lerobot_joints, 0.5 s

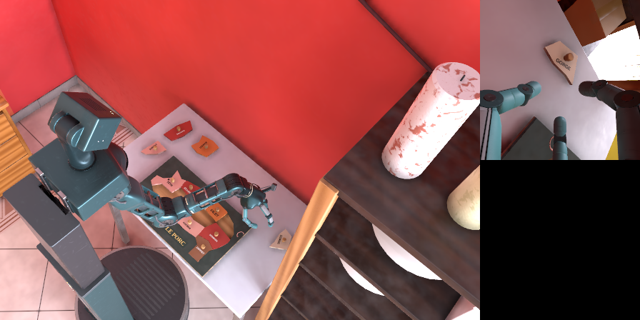R joints 28 18 94 -2 -73 114, 482 -313 74, -5 -66 -75, -90 -30 32, 57, tips 0 -37 152, 32 18 152, -32 19 152. Torso joints 685. Base. Camera -202 -645 1736, 42 30 -86, 68 -73 8
{"j1.pos": 27.5, "j2.pos": 17.8, "j3.pos": 93.9, "j4.pos": -1.6, "j5.pos": -73.0, "j6.pos": 114.2, "grip.pos": 39, "thumb_x.pos": 0.0, "thumb_y.pos": -37.0, "thumb_z.pos": 152.5, "index_x.pos": 31.9, "index_y.pos": 18.4, "index_z.pos": 152.3, "middle_x.pos": -32.2, "middle_y.pos": 18.6, "middle_z.pos": 152.2, "t1.pos": 685.2, "forward.pos": 0.0, "left.pos": 0.0, "turn_left.pos": 0.0}

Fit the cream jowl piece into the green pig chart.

{"j1.pos": 30.0, "j2.pos": 34.0, "j3.pos": 67.1, "j4.pos": -10.9, "j5.pos": -64.9, "j6.pos": 131.1, "grip.pos": 39, "thumb_x.pos": 0.0, "thumb_y.pos": -37.0, "thumb_z.pos": 152.7, "index_x.pos": 32.0, "index_y.pos": 18.3, "index_z.pos": 152.2, "middle_x.pos": -31.4, "middle_y.pos": 18.1, "middle_z.pos": 152.8, "t1.pos": 685.2, "forward.pos": -0.2, "left.pos": 0.0, "turn_left.pos": 0.0}
